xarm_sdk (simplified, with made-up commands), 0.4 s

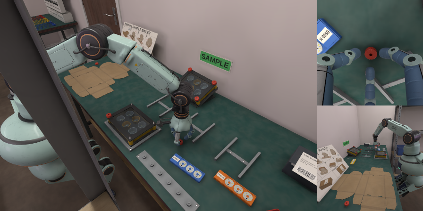R 366 -498 40, 0 -1 -100, 88 47 0, 38, tips 0 -27 146, 24 13 147, -23 13 146. Base. Camera -35 -849 694, 48 59 -65, 76 -65 -4
arm.set_servo_cartesian([365.8, -498.1, 39.9, -180.0, 0.4, 118.2])
arm.set_gripper_position(228)
arm.move_thumb(0.0, -27.2, 146.2)
arm.move_index(23.5, 13.4, 146.5)
arm.move_middle(-23.1, 13.5, 146.5)
base.move(0.0, 0.0, 0.0)

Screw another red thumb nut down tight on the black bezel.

arm.set_servo_cartesian([367.5, -497.4, 16.9, -180.0, 0.6, 118.2])
arm.move_thumb(0.0, -27.4, 146.2)
arm.move_index(23.8, 13.2, 146.6)
arm.move_middle(-23.2, 13.6, 146.6)
base.move(0.1, 0.0, 0.0)
